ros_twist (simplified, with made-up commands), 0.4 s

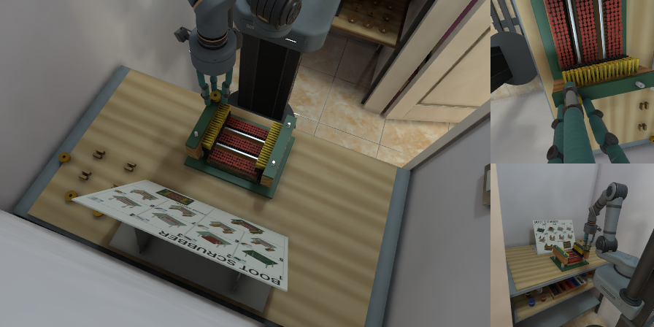R 433 -18 152, 0 -1 -100, 86 51 -1, 36. Base. Camera 887 208 838, -40 -11 -91, -37 93 5

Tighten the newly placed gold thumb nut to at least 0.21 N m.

twist: {linear: {x: 0.000, y: 0.000, z: 0.000}, angular: {x: 0.01, y: 0.02, z: 0.12}}
gripper: {position: 0.021}
cmd_vel: {linear: {x: 0.000, y: 0.000}, angular: {z: 0.000}}
